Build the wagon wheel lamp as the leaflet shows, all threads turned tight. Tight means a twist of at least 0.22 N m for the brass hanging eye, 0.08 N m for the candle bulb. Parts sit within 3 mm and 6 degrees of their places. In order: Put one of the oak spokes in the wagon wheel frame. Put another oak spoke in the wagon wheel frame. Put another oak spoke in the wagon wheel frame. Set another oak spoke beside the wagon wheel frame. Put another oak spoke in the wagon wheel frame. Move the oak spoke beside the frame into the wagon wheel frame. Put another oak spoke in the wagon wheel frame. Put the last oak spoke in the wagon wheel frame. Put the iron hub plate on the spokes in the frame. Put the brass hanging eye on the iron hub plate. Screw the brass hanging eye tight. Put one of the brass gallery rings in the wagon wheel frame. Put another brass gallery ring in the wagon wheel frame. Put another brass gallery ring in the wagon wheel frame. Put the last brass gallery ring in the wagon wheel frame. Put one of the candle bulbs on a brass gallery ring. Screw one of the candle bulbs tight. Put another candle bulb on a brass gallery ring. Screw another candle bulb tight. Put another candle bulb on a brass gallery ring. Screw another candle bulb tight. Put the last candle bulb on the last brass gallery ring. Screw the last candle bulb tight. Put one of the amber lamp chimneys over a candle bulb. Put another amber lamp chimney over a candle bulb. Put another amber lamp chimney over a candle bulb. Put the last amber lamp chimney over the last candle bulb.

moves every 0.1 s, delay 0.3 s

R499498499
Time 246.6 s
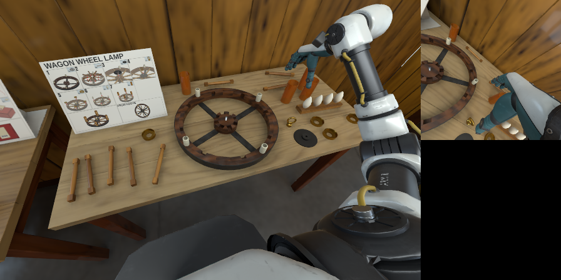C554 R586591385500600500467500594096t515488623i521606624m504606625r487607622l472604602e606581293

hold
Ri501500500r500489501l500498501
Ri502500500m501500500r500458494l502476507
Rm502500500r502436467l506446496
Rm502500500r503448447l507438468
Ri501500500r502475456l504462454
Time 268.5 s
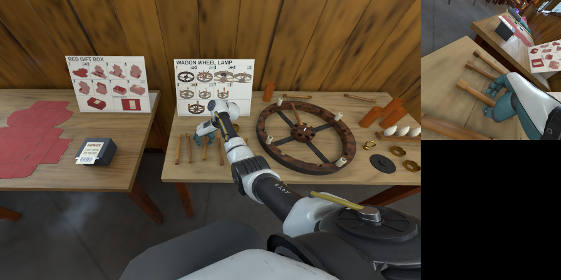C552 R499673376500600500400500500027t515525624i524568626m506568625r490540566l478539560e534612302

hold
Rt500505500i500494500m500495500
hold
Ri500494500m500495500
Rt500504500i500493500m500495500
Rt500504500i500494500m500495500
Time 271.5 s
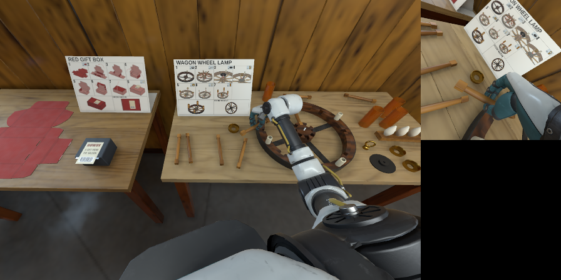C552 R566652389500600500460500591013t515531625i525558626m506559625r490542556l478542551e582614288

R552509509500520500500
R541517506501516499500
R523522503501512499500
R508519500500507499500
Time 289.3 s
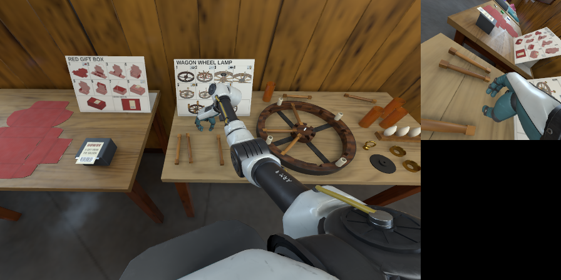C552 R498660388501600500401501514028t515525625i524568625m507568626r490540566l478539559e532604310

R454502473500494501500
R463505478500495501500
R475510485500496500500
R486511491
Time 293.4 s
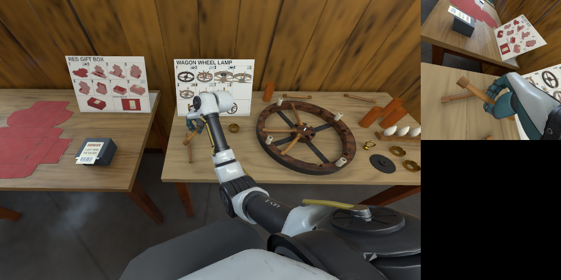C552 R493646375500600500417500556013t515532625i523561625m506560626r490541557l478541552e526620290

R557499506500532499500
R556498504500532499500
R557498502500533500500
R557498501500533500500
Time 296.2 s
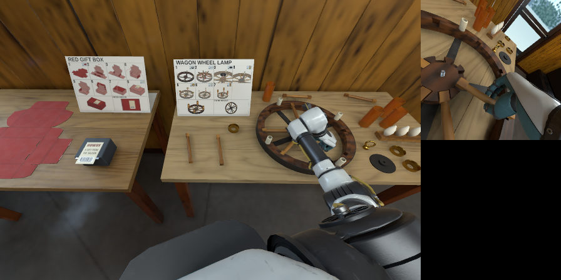C552 R626661362500600500600500498013t514532625i524560625m506560626r490543556l478542551e593611280

R499501500498500504500
R499501500
R499501500
R499502499
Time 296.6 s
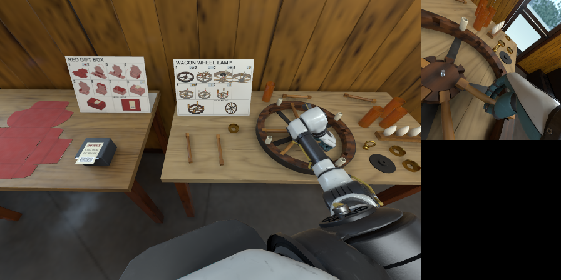C552 R626662362498600500600502498013t514532625i524560625m506560626r490543556l478542551e593611281

R499503499
R499502499
hold
Rt501511497
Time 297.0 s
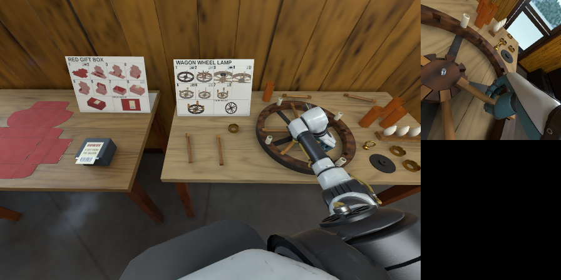C552 R626663362496600499600504498013t514532625i524560625m506560626r490543556l478542551e592611282

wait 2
R499495499498500501500
R499492500496500502500
hold
R499498499
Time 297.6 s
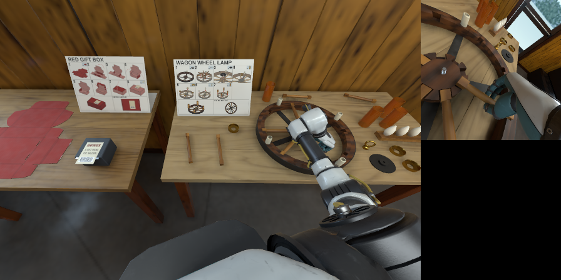C552 R626664362496600499600504498013t515532625i524560625m506560626r490543556l478542551e592611282

R499502499499500500500
R499504499
hold
hold
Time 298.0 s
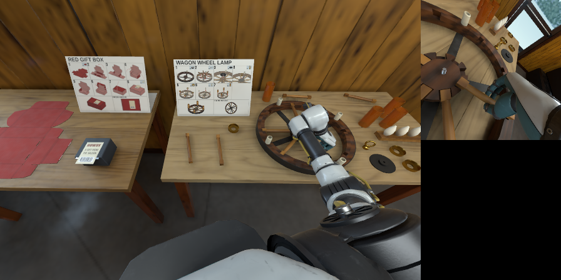C552 R626663362495600495600505498013t515532625i524560625m506560626r490543556l478542551e591610284

hold
R500495499502500500500
R500492498504500501500
hold
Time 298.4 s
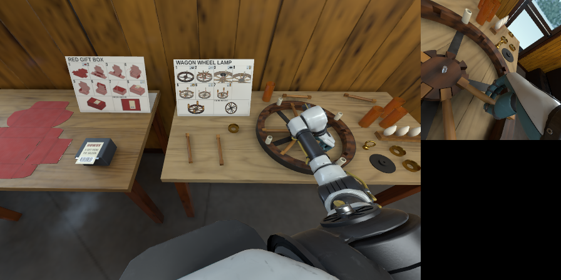C552 R626664362494600494600505498013t515532625i524560625m506560626r490543556l478542551e590611284

R499497499t502511497i499495498
R499501499
R499503500
hold
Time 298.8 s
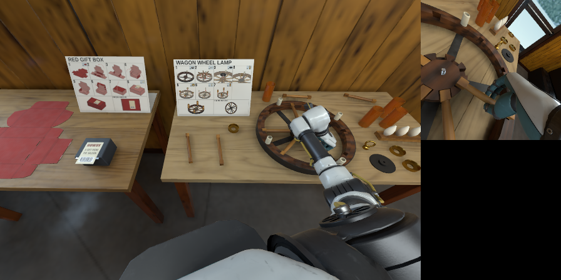C552 R626663362493600498600506498013t515532625i524560625m506560626r490543556l478542551e593610282

R499501499
hold
hold
hold
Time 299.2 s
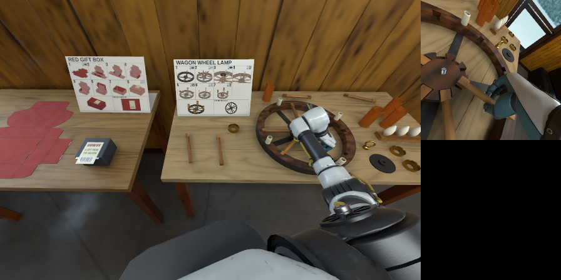C552 R626664362494600498600506498012t515532625i524560625m506560626r490543556l478542551e593610283

R498497499500498499500
R498495499499497498500
hold
R499498500
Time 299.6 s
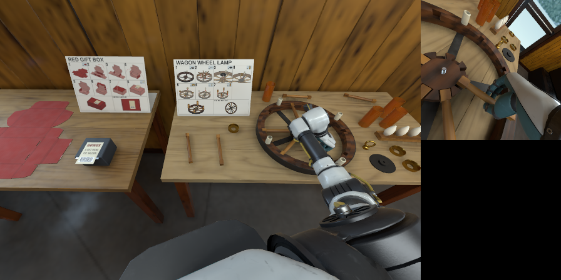C552 R626664362494600498600506499012t515533625i524560625m506559626r490543556l478542551e593610282

R499501500
R499503499
R499502499
hold
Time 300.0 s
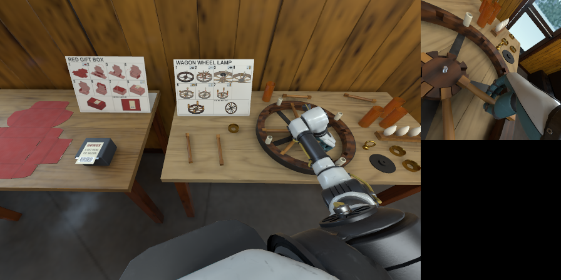C552 R626664362495600497600505500012t515533625i524560625m506559626r490543556l478542551e592611282

hold
hold
R500484499
R499468499500499499500
R493456500500497499500
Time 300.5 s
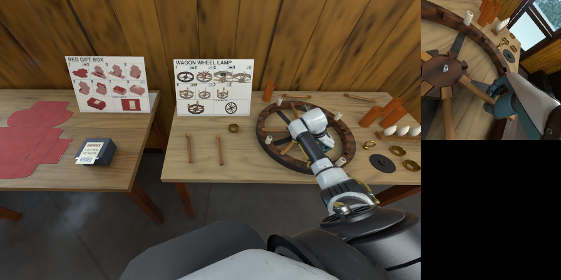C552 R626665362495600497600505501012t515533625i523560625m506559626r490543556l478542551e592611282

R483455500500495500500
R467465500499493501500
R452479501499492500500
R443491502499491500500
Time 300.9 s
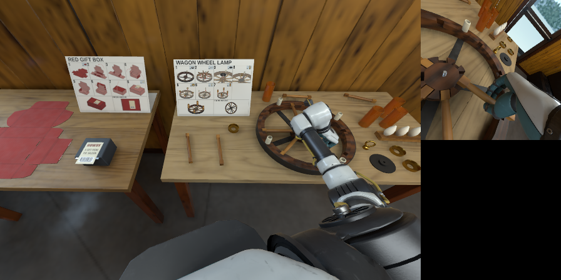C552 R625655362496600497600504502012t515533625i523560625m506559626r490543556l478542551e596608281

R441496502499490500500
R441498502499490500500
R442499502499490500500
R441499502499490501500
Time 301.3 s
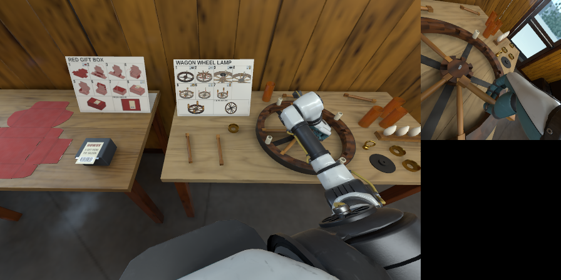C552 R606646363497600495599504514012t515533625i523560625m506559626r490543556l478542551e588614282

R442499502499490500500t500510497m500495498
R443500502499490500500
R443503502499490500500
R447514501499490500500
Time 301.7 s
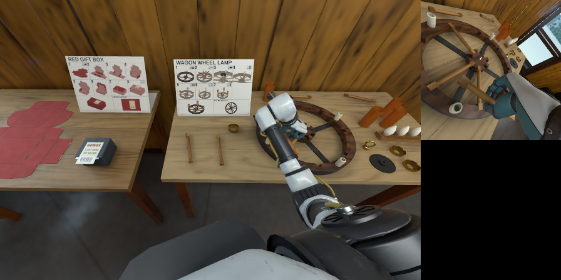C552 R583646364497600494596505528012t515533625i523560625m506559626r490543556l478542551e568623284

R454526501499490500500
R468538500499492500500
R481543500500493500500
R492540499500495500500
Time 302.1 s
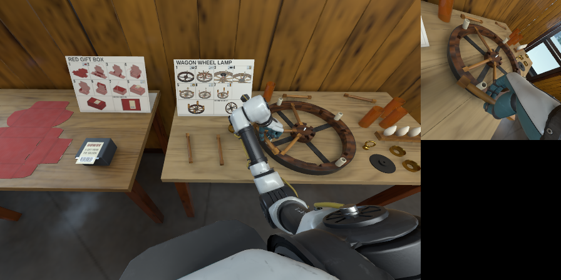C552 R562650365499600492591505541012t515533624i523560625m506559626r490543556l478542551e548627283

R498530498500496500500
R500516498
hold
hold
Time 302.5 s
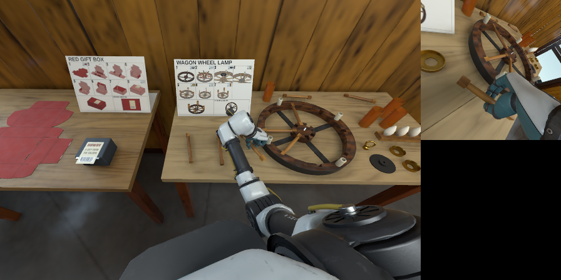C552 R555664365500600490587505549012t515533624i523560625m506559626r490543556l478542551e545629279

R499498499
hold
R499499499501500500500
R499501499503500501500
R499504498504500501500
R500505498
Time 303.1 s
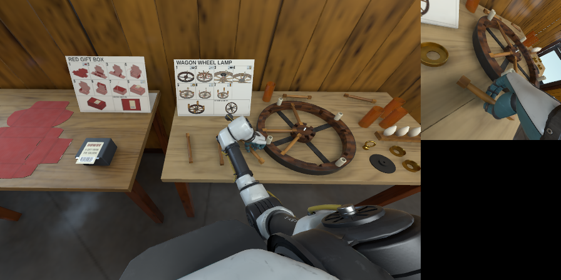C552 R555669365500600490586505550012t515533624i523560625m506559626r490543556l478542551e545629278

R500504499
R499504500
R499504500
R499504499
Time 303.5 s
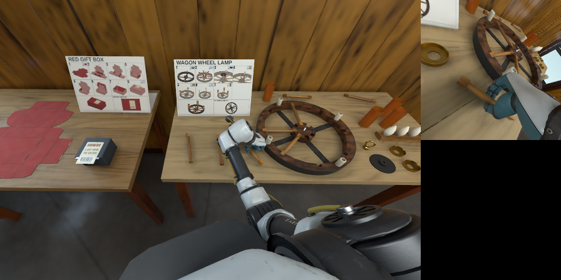C552 R555671365499600494586504550012t515533624i523560625m506559626r490543556l478542551e545630276

R500505499
R500504499
R499498499
hold
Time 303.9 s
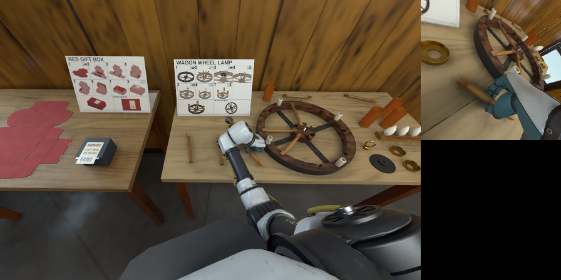C552 R555673365499600494586504550012t515533624i523560625m506559626r490543556l478542551e545630275

hold
hold
hold
hold
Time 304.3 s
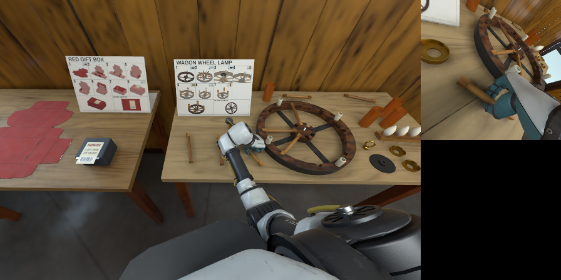C552 R555674365499600494586504550012t515533624i523559625m506559625r490543556l478542551e545630275

Rt500510497
Rt500505499i500498500m500498500
Rt500499500i500501500m500501500
Rt500497500i500503500m500502500
Rt500496500i500505500m500504500
Rt500494499i500508500m500508499r500499502l500499502
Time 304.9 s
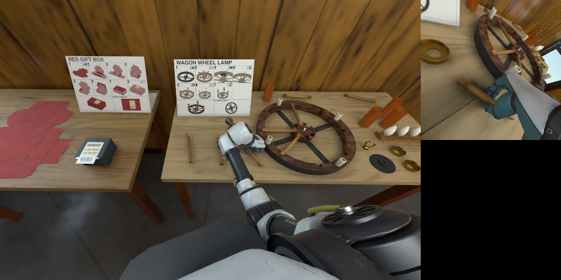C552 R554673365499600494586504550012t515532625i524560625m506560626r490543556l478542551e545630275

Rt500496500i500509501r500497504l500499503
R500498499i500508501r500498506l500499505
Ri500506500m500501500r500499503l501499504
R500498499i500504500r500500502
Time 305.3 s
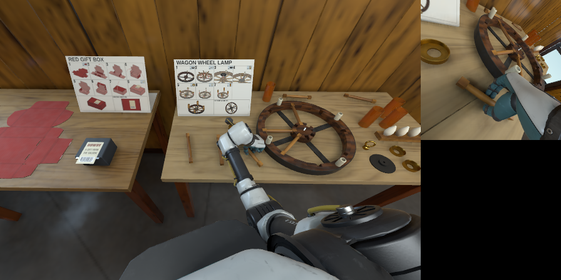C552 R554673365499600494586504550023t515527624i524565625m506566625r490542557l478542552e545630275

R499497499r500500502l500500502
R499490499i500499500l500500502
R499479500i500496500r500500502
R492477509500503500500i500495500r500500502
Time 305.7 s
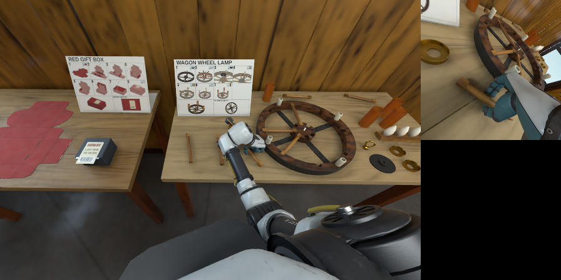C552 R555673365499600494586504550030t515525625i523573625m506568625r490540562l478540556e545630275

R481482522501508499500r500500502l500499501
R469491531502513499500r500500502
R462496533502515499500
R456497522502517499500l501500501
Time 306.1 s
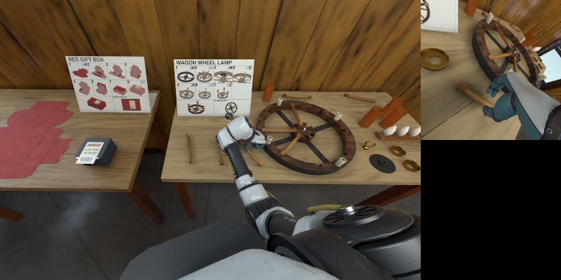C552 R551666369499600495589504546027t515526625i523568625m506568625r490540565l478540558e541628281

R452496505502518499500l501500501
R452495489502517499500
R456495480502514499500
R465495478502511500500
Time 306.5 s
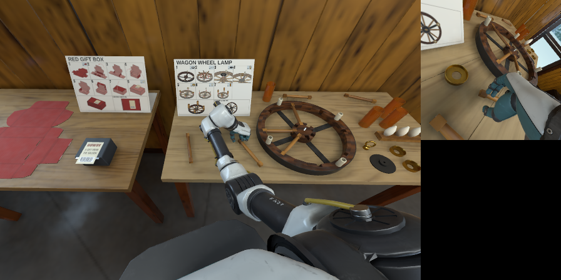C552 R535665378499600497597501525027t515525625i523568625m506568625r490540566l479539559e526618293

R473496481501508500500
R484497487
R492498494500502500500
hold
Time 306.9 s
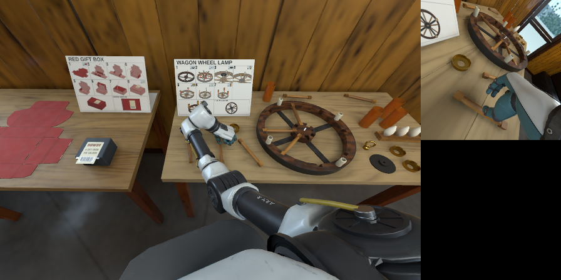C552 R522664372500600500600500510027t515525625i523568625m506568625r490540566l479539560e518616292

R500499499500500500500
hold
R500501498
R499510498
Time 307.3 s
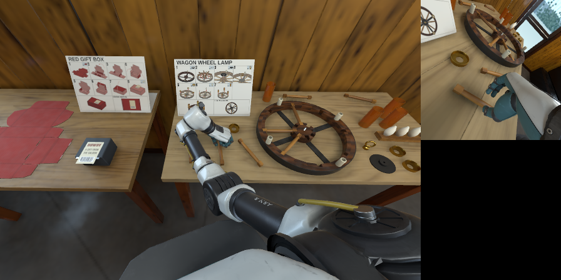C552 R519664370500600500600500507027t515525625i523568625m506568625r490540566l479539560e515615290

R499520499
R499522499
R500517499
R500509499
hold
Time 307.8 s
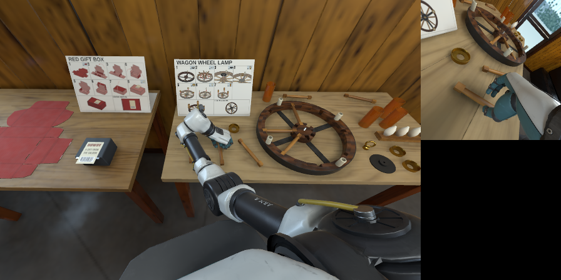C552 R519670370500600500600500507027t515525625i523568625m506568625r490540566l479539560e515615291

hold
Rt501502500m500499500
Rt500506500i500496500m500496500
Rm500496500
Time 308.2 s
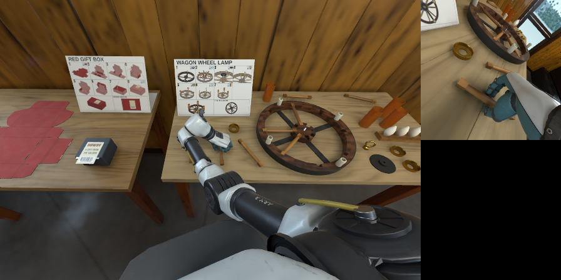C552 R519674370500600500600500507027t515526625i523568625m506568625r490540566l479539560e515615291

Rt500506500i500495500m500496500
Rt500506500i500495500m500495500
Rt500506499i500495500
Rt500501499i500499500m500495500
Rt501505498i500498499m500499499
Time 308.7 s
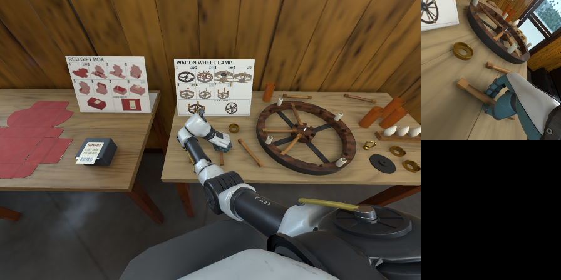C552 R519673370500600500600500507017t515531625i523563625m506564625r490540566l479539560e515615291

Rt501510497i499497498m500498498r500500498l500500498
Rt501513497i499496499m500497498r500500497
Rl501500497
R499489499t501510497i499495498r500500497
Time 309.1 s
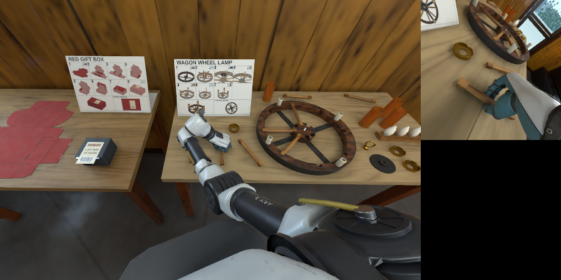C552 R519674370500600500600500507015t515532624i524561625m506561625r490540566l479539560e515615291

R499474499i499494498m499495498r500500497l501501498
R500458499l500500498
R501447499r500500497l500500498
R511447502500501500500
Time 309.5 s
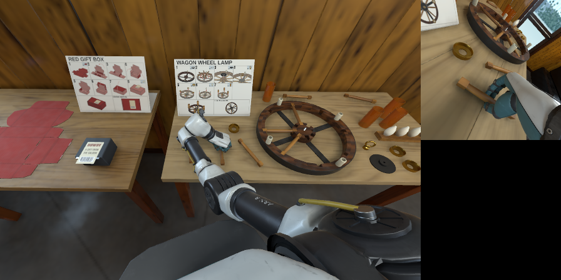C552 R519671370500600500600500507013t515534624i523562625m507562625r490540562l479540556e515615290

R526453506r500501497l500501498
R542467510
R551481512500501500500
R556492513500502500500r500501498l500501498
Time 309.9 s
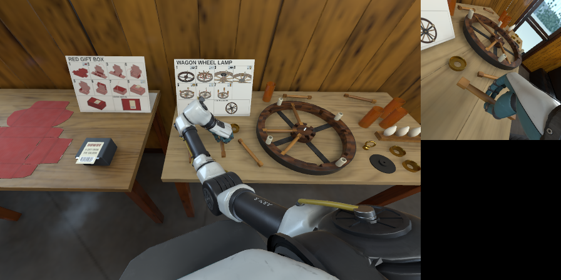C552 R520654370500600500600500507013t515533624i523562625m506562625r490540560l479540554e515615291

R557497513
R558498511500501499500
R559498509500501499500r499501499
R559497505500501500500
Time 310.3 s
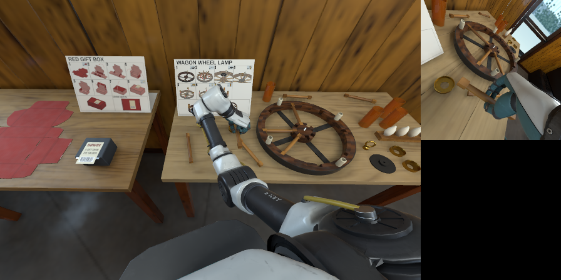C552 R542646376499600500600501505013t515533624i523562625m506562625r490541557l478541552e531616297

R559497501500502500500
R560498497
R559498493
R558498489501501500500
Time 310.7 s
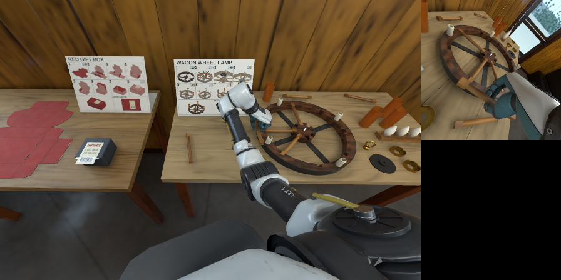C552 R563646379500600499600500504013t515533624i523562625m506562625r490542556l478542551e543616300

R557497485501502500500
R556497481
R555497479500501499500
R555500477500501499500
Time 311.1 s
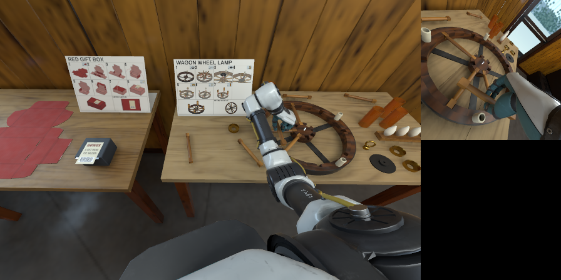C552 R590646376499600500600501501013t515533624i523562625m506562625r490542556l478542551e567615296

R554503477500501500500
R549513479500501500500
R539525483500501500500t500510497r500501500
R525532489
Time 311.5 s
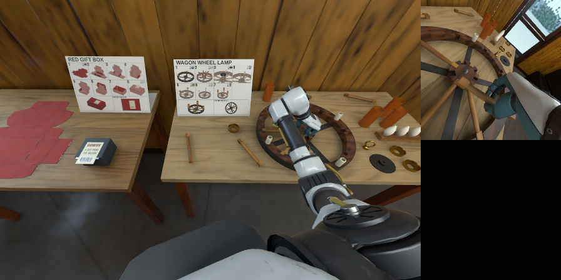C552 R609646369500600500600500500013t515533624i523562625m506562625r490542556l478542551e583613289

R511532494500501500500
R502522498
R498510499
hold
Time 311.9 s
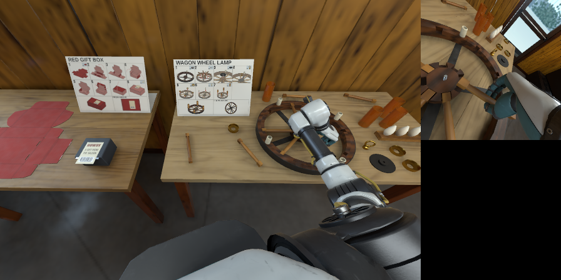C552 R625655363499600500600501499013t514533624i523562625m506562625r490543556l478542551e595609281

R499498499
hold
hold
hold
